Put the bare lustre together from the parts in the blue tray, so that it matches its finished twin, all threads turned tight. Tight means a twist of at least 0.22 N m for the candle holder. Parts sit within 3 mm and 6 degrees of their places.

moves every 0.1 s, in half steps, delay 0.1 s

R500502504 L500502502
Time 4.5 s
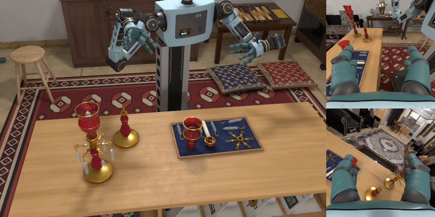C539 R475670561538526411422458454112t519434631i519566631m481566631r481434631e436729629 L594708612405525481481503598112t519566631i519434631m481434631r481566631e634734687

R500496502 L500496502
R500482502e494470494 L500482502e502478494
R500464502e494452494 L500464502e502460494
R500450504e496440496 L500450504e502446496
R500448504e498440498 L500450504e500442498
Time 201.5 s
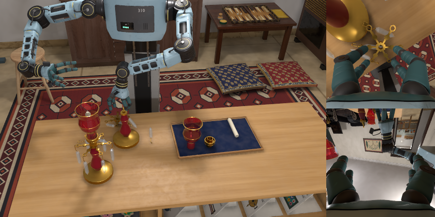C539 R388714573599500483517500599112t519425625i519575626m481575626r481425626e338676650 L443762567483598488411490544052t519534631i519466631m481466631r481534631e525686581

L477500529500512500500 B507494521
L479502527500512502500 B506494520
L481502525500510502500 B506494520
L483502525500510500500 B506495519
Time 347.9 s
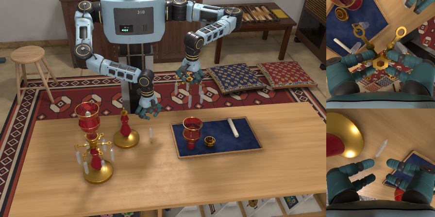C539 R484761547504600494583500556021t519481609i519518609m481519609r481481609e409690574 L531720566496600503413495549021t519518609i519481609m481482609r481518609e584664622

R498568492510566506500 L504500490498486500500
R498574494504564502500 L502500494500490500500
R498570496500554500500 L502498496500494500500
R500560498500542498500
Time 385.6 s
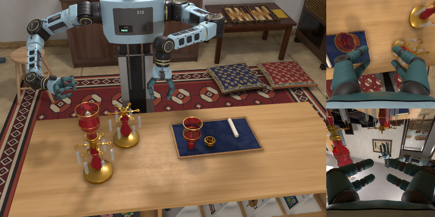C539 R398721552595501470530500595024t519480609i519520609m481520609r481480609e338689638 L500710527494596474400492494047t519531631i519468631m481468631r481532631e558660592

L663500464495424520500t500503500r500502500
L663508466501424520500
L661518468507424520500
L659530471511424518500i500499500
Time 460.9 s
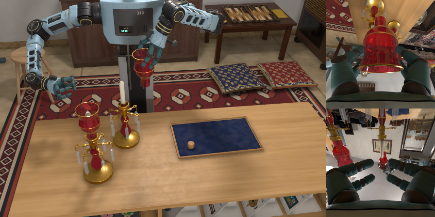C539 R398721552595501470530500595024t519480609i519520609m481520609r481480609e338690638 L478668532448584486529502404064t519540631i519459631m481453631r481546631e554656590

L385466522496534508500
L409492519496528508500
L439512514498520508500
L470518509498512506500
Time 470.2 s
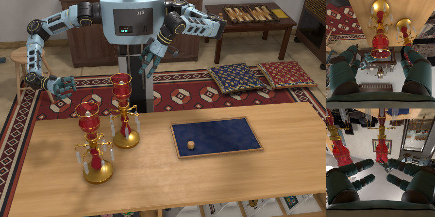C539 R398721552595501470530500595024t519480609i519520609m481520609r481480609e338690638 L481680537446584497504499400100t518558631i519442631m481442631r481558631e558663592

done
